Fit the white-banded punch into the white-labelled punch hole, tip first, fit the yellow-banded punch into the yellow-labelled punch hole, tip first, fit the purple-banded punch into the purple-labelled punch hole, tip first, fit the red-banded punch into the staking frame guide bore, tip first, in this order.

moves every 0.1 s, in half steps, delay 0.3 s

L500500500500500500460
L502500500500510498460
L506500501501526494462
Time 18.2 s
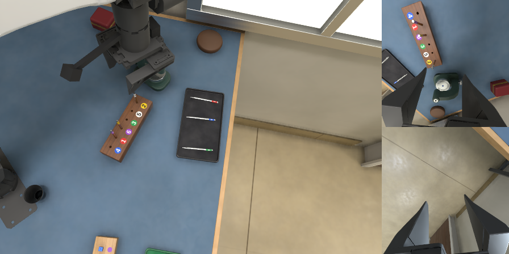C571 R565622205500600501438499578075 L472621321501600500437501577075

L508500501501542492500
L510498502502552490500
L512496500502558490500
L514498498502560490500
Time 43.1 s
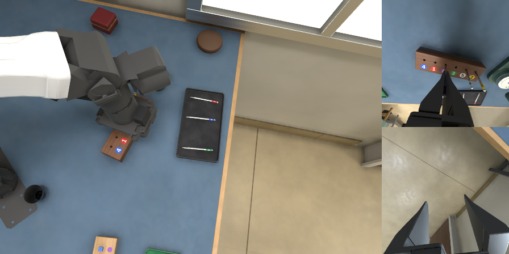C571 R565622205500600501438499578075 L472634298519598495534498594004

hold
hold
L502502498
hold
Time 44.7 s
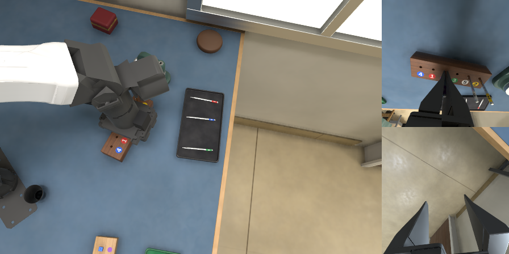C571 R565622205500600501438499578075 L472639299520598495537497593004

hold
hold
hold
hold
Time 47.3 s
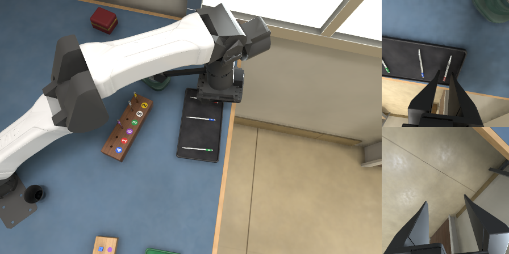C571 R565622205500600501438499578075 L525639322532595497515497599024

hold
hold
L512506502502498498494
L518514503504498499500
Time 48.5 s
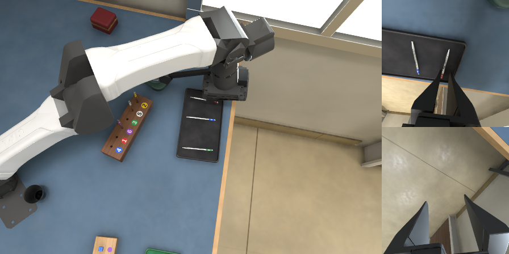C571 R565622205500600501438499578075 L526644321531595498515498599018

hold
hold
hold
L500492500502502498500
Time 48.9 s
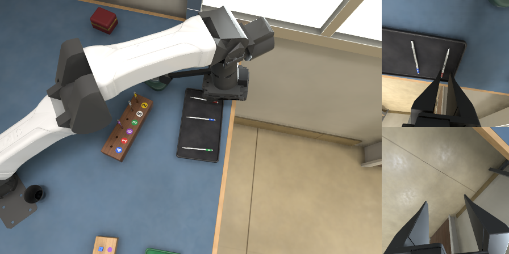C571 R565622205500600501438499578075 L527643322532595498514497599018

L500486498502504498500
hold
L502490498
L500498498
L498504498
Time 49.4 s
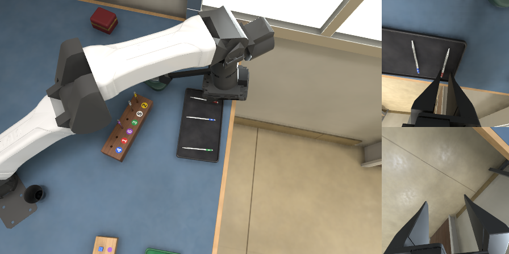C571 R565622205500600501438499578075 L527643321532595498515497599018

L502504500502502498500
L506500503
hold
hold
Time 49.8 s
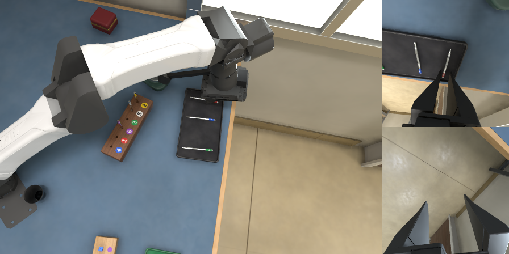C571 R565622205500600501438499578075 L525644320531595498515498599018

hold
L504496503
hold
hold
L502490502
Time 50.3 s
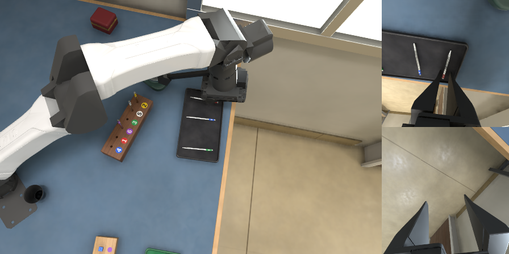C571 R565622205500600501438499578075 L526644321531595498516497599018

L500488502500500498500
L500496502500500500500
L500508502500500502500
L500512500
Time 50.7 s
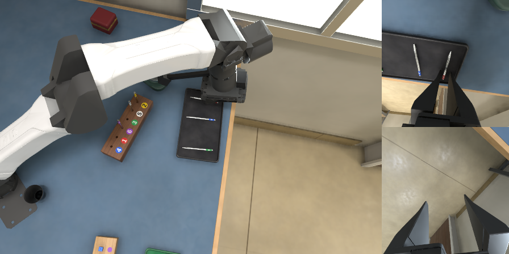C571 R565622205500600501438499578075 L526644321531595498516497599018

hold
hold
hold
hold
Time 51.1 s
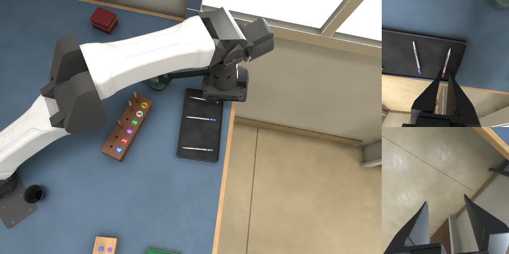C571 R565622205500600501438499578075 L526644321532595498515497599018

L490500496497502506500
L485498494497504508500
L485504492497508508500
L489508490495512505500
hold
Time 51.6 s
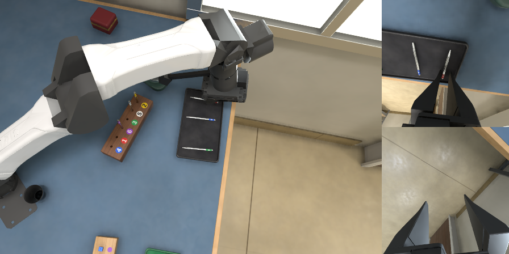C571 R565622205500600501438499578075 L526644321531595498515497599018

L497508493498506502500
L499506496498504502500
hold
L500502498
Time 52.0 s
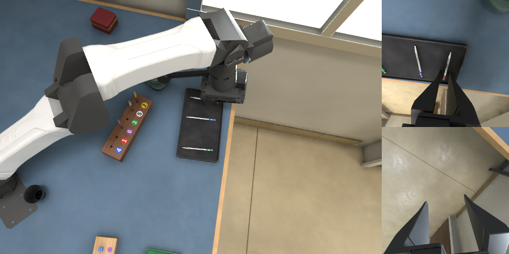C571 R565622205500600501438499578075 L525645320529596496519498598018

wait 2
L502498500500504500500
L506494503500506498500
L508496503500510498500
L504502499498512500500
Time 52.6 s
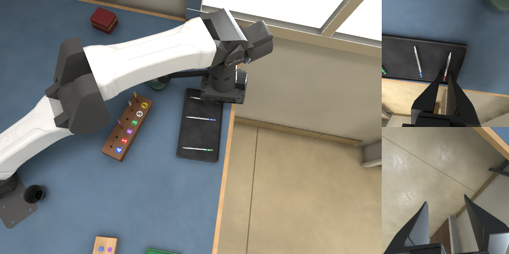C571 R565622205500600501438499578075 L525645320529596496519499598018

hold
hold
hold
L497506495498502502500
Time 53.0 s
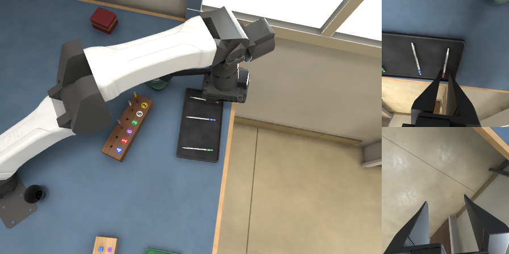C571 R565622205500600501438499578075 L527644321531595496522497597018

hold
hold
L502488502503490496500
L505474507505482493500
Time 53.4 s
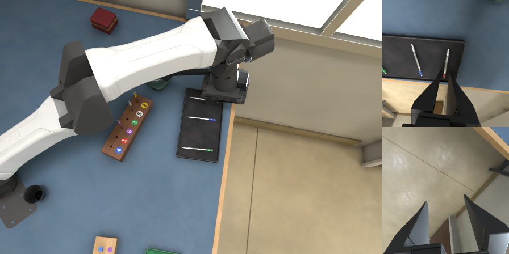C571 R565622205500600501438499578075 L526644321530595495524498597018

L507474509506478491500
L510482512
L507500507
L505506505503492496500
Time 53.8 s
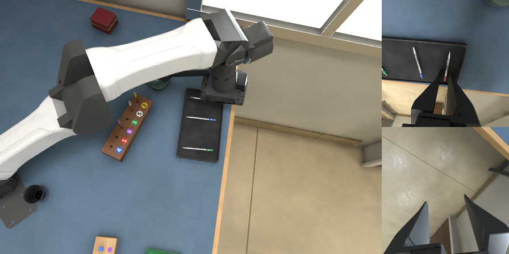C571 R565622205500600501438499578075 L525644320530595495521498598018

L503504505
L503498505502496498500
hold
hold
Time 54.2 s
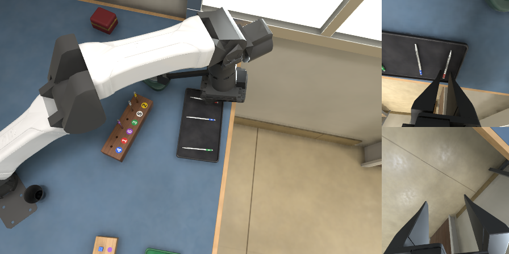C571 R565622205500600501438499578075 L525644321531595498516497599018

hold
hold
L496504499500500502500
L492510497497502504500
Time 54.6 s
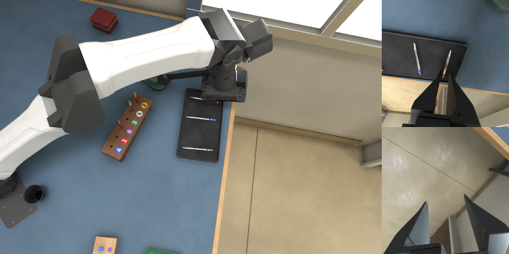C571 R565622205500600501438499578075 L526644321532595499515497599018

L493514495497508506500
L495518495497514504500
hold
L497512495
L499508496498506502500
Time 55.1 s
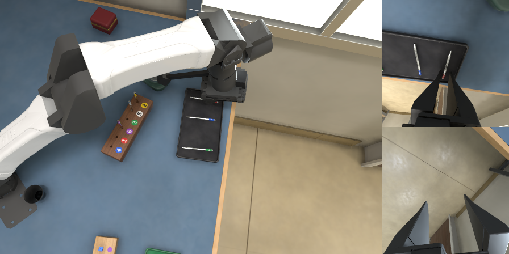C571 R565622205500600501438499578075 L525644321531595498515497599018

hold
hold
hold
L501504496498504500500
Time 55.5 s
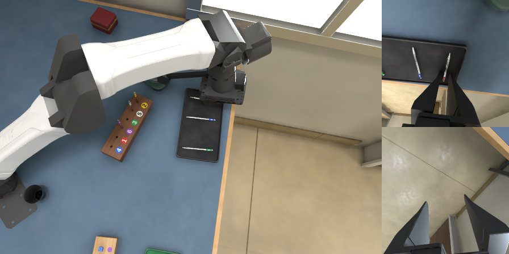C571 R565622205500600501438499578075 L525646321530595497520497598018

L501506496498506500500
hold
L501506496498506500500
L501506496498506500483
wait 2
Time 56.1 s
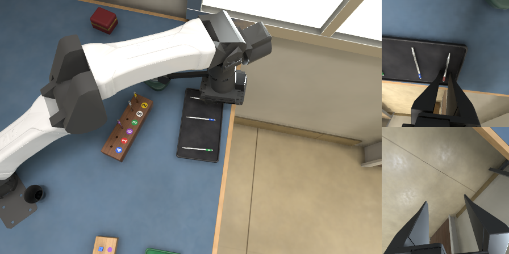C571 R565622205500600501438499578075 L525646321530595496520497598018

hold
hold
hold
L501484494502492498500
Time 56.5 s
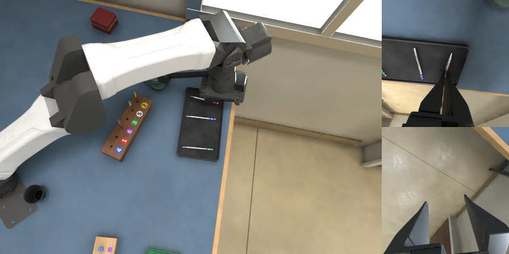C571 R565622205500600501438499578075 L525646320530595495522498598004

L498464486503482494500
L487450466503474492500
L474442445504468488500
L460452423504468488500
L446468408502470488500
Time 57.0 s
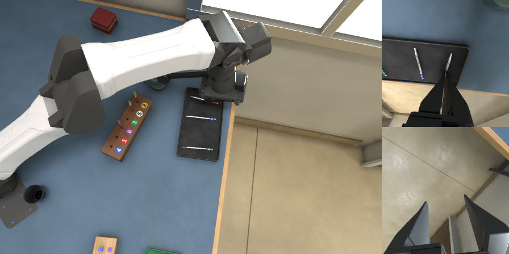C571 R565622205500600501438499578075 L524644319530595496519498598004

L437482401502472488500
L433494400500474488500
L434504404500474490500
L439508411500476490500
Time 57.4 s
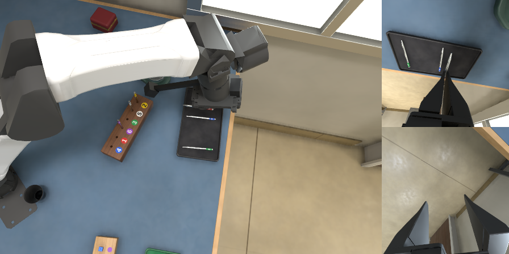C571 R565622205500600501438499578075 L516638308530595499510498600004

L446512420499476492500
L453512430499478492500
L459516441499478492500
L468520450499480492500
